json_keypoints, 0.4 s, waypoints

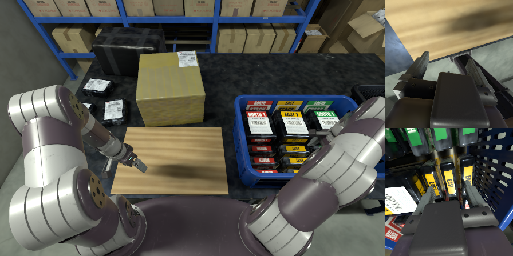R 377 -550 192, 0 3 -100, -100 0 0, 74. L 317 248 188, 1 -22 -98, -40 -90 20, 94. Base. Head 0 55. Camera 14 -2 906, 57 0 -82, 0 -100 0
{"right": {"points": [377.6, -553.2, 312.0, 424.0, -549.9, 191.8, 330.3, -550.3, 192.2]}, "left": {"points": [315.7, 274.4, 305.3, 294.2, 197.0, 199.6, 339.5, 298.7, 177.0]}, "base": [0.0, 0.0, 0.000], "head": [0.002, 0.963]}

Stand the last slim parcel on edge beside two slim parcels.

{"right": {"points": [378.0, -552.7, 404.8, 433.8, -549.8, 284.4, 320.3, -550.2, 285.2]}, "left": {"points": [315.5, 275.0, 305.5, 293.8, 197.4, 200.0, 339.3, 299.4, 177.1]}, "base": [0.0, 0.2, 0.000]}
